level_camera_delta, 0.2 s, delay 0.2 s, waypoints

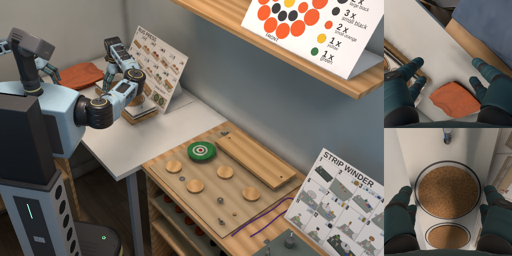R -358 1179 1808, 0 100 -1, 78 0 63, 112, tips 18 -66 131, 19 66 131, -19 67 131, -19 -66 131. L -657 1097 1702, 31 95 -3, -93 31 19, 77, tips 19 47 131, 19 -47 131, -19 -47 131, -19 47 131. Base. Camera 1257, 1 63 78, 100 -1 0

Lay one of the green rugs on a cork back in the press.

R509460491500500500500t500500500i500501500m500501500r500499500 L501500501500500500499t500501500i500500500m500500500r500499500 B500500500
